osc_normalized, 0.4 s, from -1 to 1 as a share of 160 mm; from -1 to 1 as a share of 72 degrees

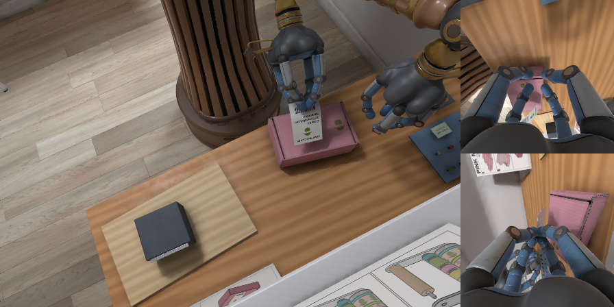R 575 3 973, 84 -19 -50, -19 77 -61, 2, tips 0 -10 179, 11 0 179, 0 11 178, -11 1 178. L 688 164 943, 5 -12 -99, 85 53 -2, 30, tips 0 25 179, 25 0 179, 0 -25 179, -25 0 179. Base. Camera 837 -270 1601, -33 8 -94, 42 91 -7

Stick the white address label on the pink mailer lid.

[-0.002, -0.010, -0.004, -0.003, -0.006, 0.000, 1.00, 0.000, 0.000, 0.000, 0.000, 0.000, 0.000, 0.000, 0.000, 0.000, 0.000, 0.000, 0.000, 0.000, 0.000, 0.000, 0.000, 0.000, 0.000, 0.69, 0.000, 0.000, 0.000, 0.000, 0.000, 0.000, 0.000, 0.000, 0.000, 0.000, 0.000, 0.000, 0.000, 0.000, 0.000]
